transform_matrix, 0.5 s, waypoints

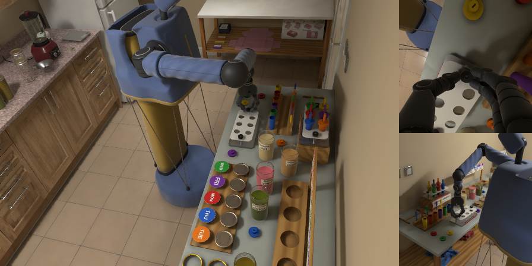R 505 76 90, -1 0 -100, 80 60 0, 19, tips 0 -21 177, 15 20 178, -15 20 178. Base. Camera 1188 -1379 1397, -44 59 -68, 86 50 -11
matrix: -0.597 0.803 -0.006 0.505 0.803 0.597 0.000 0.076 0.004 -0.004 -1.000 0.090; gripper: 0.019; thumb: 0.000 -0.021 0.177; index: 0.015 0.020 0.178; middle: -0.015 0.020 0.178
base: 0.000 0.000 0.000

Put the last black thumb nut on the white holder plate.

matrix: -0.929 0.369 -0.006 0.506 0.369 0.929 -0.001 0.076 0.005 -0.003 -1.000 0.089; gripper: 0.026; thumb: 0.000 -0.026 0.177; index: 0.015 0.025 0.178; middle: -0.015 0.024 0.178
